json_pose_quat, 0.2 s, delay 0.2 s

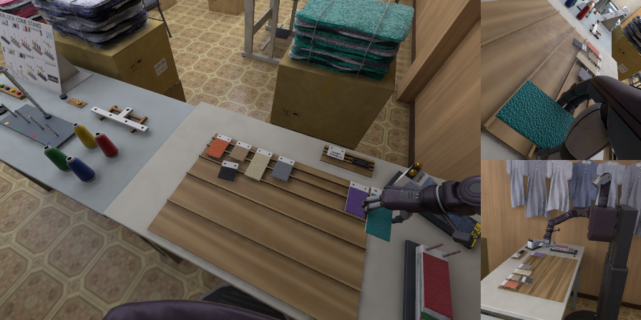R 427 -281 885, 0 0 -100, 19 98 0, 54, tips 13 6 105, 20 73 105, 6 73 105, -9 35 47, -18 35 43. Base. Head 15 54. Camera 121 16 1436, 56 16 -81, 26 -96 0
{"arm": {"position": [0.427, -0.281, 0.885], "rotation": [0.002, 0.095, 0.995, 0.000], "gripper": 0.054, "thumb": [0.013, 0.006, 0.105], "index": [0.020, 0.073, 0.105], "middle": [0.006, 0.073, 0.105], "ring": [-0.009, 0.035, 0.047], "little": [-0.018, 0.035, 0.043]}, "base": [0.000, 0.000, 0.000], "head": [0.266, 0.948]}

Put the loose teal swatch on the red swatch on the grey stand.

{"arm": {"position": [0.360, -0.369, 0.899], "rotation": [-0.003, 0.091, 0.996, -0.001], "gripper": 0.039, "thumb": [0.013, 0.016, 0.104], "index": [0.019, 0.067, 0.105], "middle": [0.005, 0.069, 0.104]}}
